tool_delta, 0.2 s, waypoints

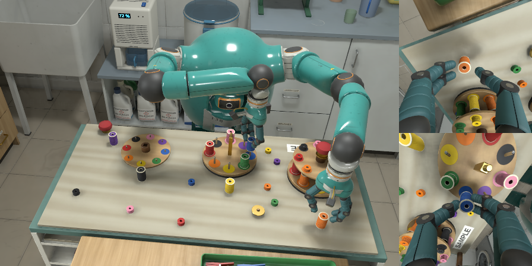R 173 824 918, 0 100 0, -34 0 94, 18, tips 0 -18 145, 12 18 146, -12 17 146. L 346 848 660, -1 100 0, -90 -1 44, 35, tips 0 26 146, 12 -26 147, -12 -26 146. Base. Camera 920, 1 65 76, 100 -1 0

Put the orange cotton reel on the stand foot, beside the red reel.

R499500519500500500485t500510496i500491497m500492497 L500499519500500499487t500492500i500507500m500507500 B500500500
